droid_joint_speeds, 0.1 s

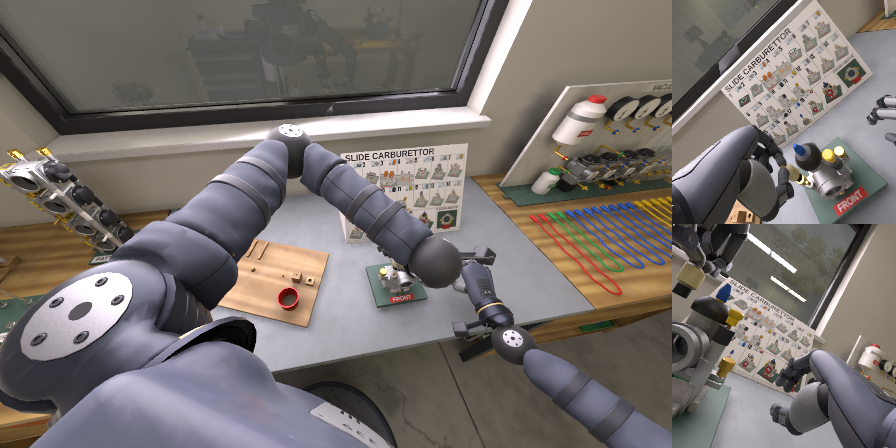R joints 46 43 -85 99 -61 -24 128, 566 -48 73, 50 51 -70, 63 34 70, 23, tips 15 28 124, 24 66 125, 6 66 126, -10 40 66, -21 39 60. L joints 89 20 -103 121 54 -111 136, 450 77 166, 7 6 -100, -80 -59 -9, 0, tips 17 -39 106, 19 -56 108, 7 -44 65, -10 -42 58, -22 -41 52. Torso joints 722. Base. Head 32 48. Camera 117 42 631, 56 36 -74, 54 -84 0

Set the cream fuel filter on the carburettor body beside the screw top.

[0.00, 0.00, 0.00, 0.01, 0.00, 0.00, 0.00, 0.76, 0.000, 0.000, 0.000, 0.000, 0.000, 0.000, 0.000, 0.000, 0.000, 0.000, 0.000, 0.000, 0.000, 0.000, 0.000, 0.07, -0.10, -0.18, -0.06, 0.05, 0.08, 0.14, 1.00, 0.000, 0.000, 0.000, 0.000, 0.000, 0.000, 0.000, 0.000, 0.000, 0.000, 0.000, 0.000, 0.000, 0.000, 0.000, -0.002, 0.000, 0.000, 0.00, 0.00, 0.00]
